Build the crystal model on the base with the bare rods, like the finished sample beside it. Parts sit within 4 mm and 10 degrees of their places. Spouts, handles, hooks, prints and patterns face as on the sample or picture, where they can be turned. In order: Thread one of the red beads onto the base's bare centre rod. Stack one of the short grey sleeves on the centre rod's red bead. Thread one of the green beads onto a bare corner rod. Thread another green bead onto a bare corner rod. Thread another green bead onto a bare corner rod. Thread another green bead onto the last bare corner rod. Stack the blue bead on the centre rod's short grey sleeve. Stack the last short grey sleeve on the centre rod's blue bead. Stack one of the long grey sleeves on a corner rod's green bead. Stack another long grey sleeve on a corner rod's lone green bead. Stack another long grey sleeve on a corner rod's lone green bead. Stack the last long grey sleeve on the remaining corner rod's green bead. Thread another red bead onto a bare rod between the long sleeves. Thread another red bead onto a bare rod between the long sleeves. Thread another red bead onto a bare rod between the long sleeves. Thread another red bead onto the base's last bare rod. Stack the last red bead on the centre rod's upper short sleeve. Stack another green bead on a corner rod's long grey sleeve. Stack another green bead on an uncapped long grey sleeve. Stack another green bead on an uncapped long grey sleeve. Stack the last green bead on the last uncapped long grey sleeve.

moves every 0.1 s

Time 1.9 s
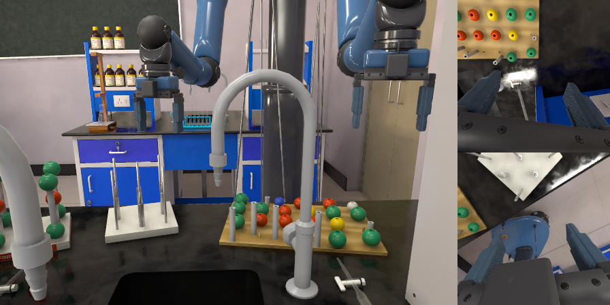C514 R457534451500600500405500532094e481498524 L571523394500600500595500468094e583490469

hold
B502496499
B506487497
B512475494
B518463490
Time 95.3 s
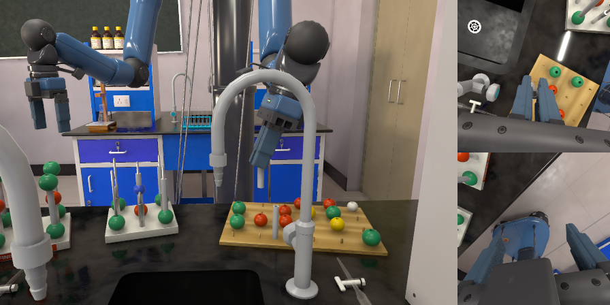C514 R385534460500600500413500550094e422498527 L511540397464593494483500599011e533498479

L451483506
L450485506
L450486507
L450487507
L449488506
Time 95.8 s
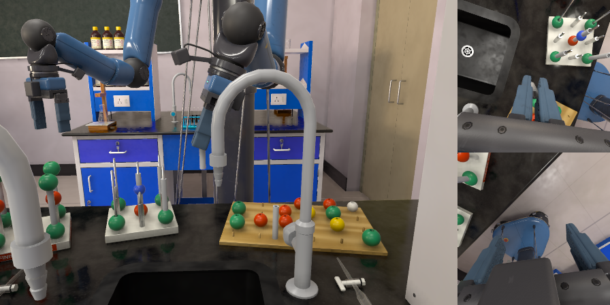C514 R385534460500600500413500550094e422498527 L483532400464593494483500599011e525497479

L448489506
L449491506
L449492506
L449493507
L452494506
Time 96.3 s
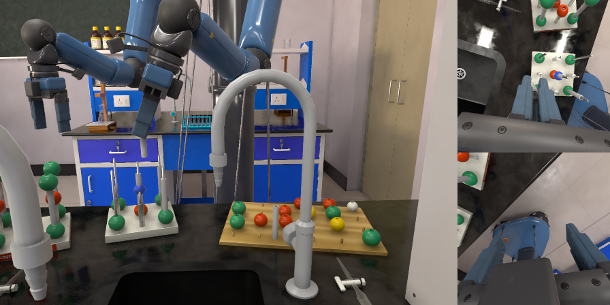C514 R385534460500600500413500550094e422498527 L455527404464593494483500599011e514494474

L457497506
L469500504
L482502503
L492502501
hold
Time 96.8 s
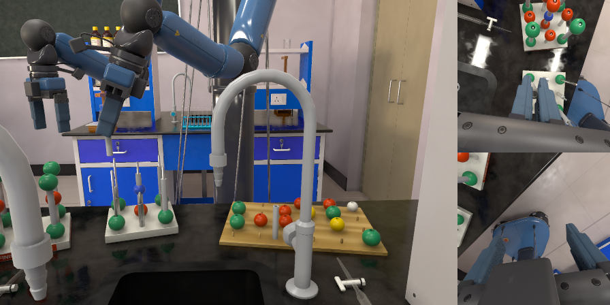C514 R385534460500600500413500550094e422498527 L440527406463593494483500599011e508492472

hold
hold
L501506500
L501513500
L501516501
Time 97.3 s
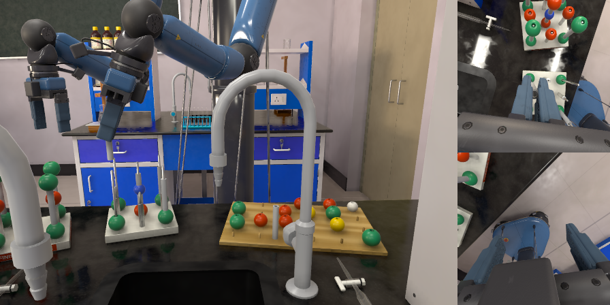C514 R385534460500600500413500550094e422498527 L440530406463593494483500599011e508492472

L501516501
L500513500
L500511500
L500515500
L500522500
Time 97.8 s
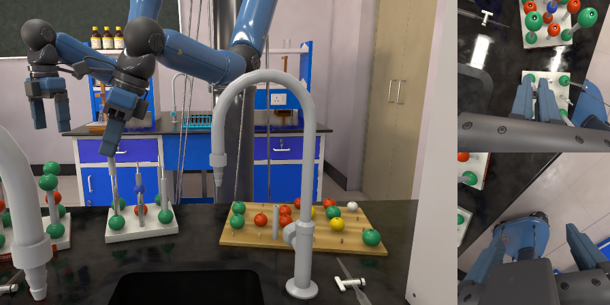C514 R385534460500600500413500550094e422498527 L440538406463593494483500599011e509493473

L500530500
L501536501
L501536501
L501531500
L501521500
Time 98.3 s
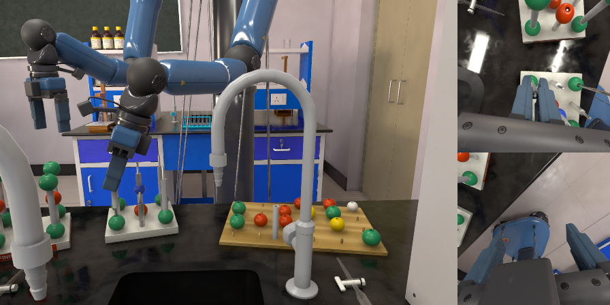C514 R385534460500600500413500550094e422498527 L440556406463593494483500599011e509493473

L501512500499500500510
L500505500500500500509
hold
hold
hold
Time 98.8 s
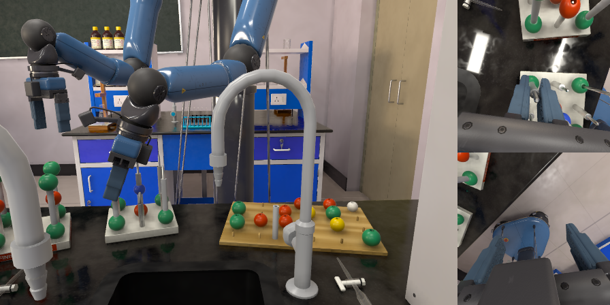C514 R385534460500600500413500550094e422498527 L440559406463593494483500599020e509492473

hold
hold
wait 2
L500493500
L500485500
L501474500
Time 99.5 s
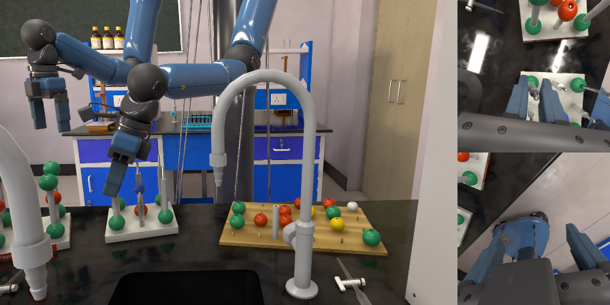C514 R385534460500600500413500550094e422498527 L440556406463593494483500599020e509493473

L503464500
L509464500
L518470500
L531479498500500500500
L543488497500500500506
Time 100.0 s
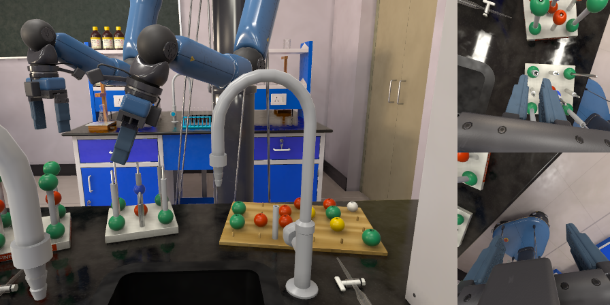C514 R385534460500600500413500550094e422498527 L448539405463593494483500599020e513495476

L549497497
L551504497
L551508497
L550511496
L549514497
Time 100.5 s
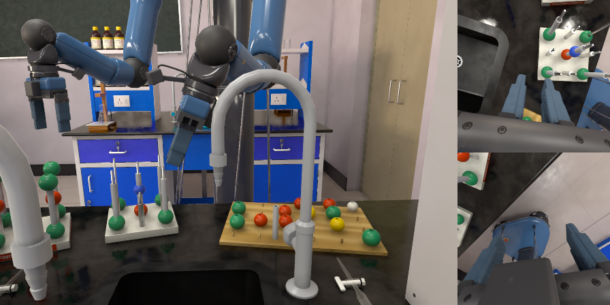C514 R385534460500600500413500550094e422498527 L476541403463593494483500599026e524498482

L549515497
L549516497
L549518497
L549519497
L547519497
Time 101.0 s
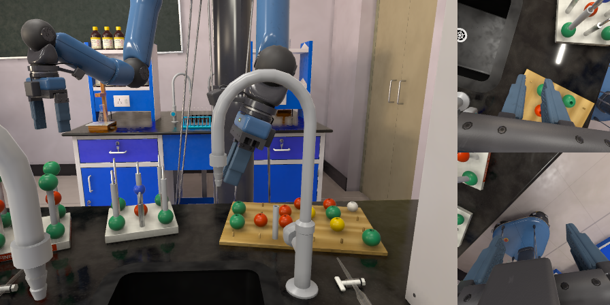C514 R385534460500600500413500550094e422498527 L503551402463592494483500599026e531499485

L544518497
L540517497
L529513498
L517508499
L508503499
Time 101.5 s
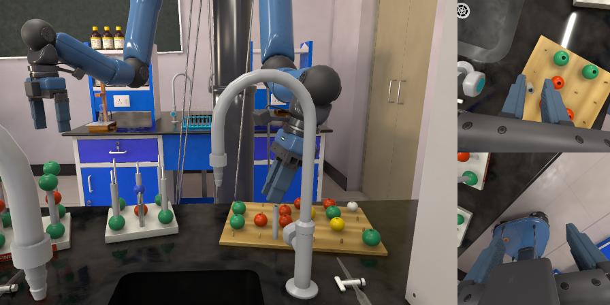C514 R385534460500600500413500550094e422498527 L521559401462592494483500599026e535499484

hold
hold
hold
L499509501
L500519501
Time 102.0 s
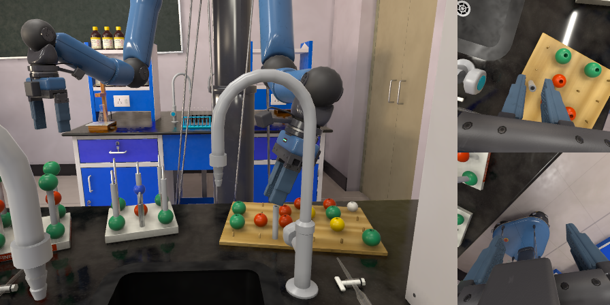C514 R385534460500600500413500550094e422498527 L522561400463593494483500599026e535499483

L500522500
L500519499500500500482
L500513500
L500507501
hold
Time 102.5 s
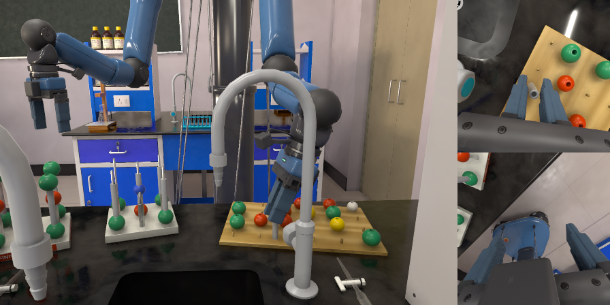C514 R385534460500600500413500550094e422498527 L522570400463593494483500599014e535499482

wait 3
L500500500500500500497
L500500500500500500497
L500500500500500500497
L500500500500499500497
L500500500500500500497
